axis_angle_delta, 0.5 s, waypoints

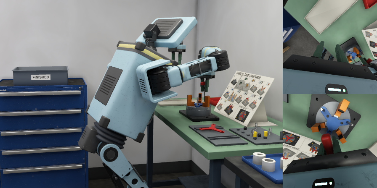R 487 39 165, 0 -1 -100, -48 88 -1, 17. L 455 359 307, 0 0 -100, 49 -87 0, 38. Base. Camera -628 -1768 487, 36 92 -17, 93 -36 1

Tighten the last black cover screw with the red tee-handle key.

right position: 0.2 0.0 -0.1; rotation: 0.01 0.00 -1.00 67.5; gripper: 0.8
left position: 0.0 0.0 0.0
base: 0.0 0.0 0.0
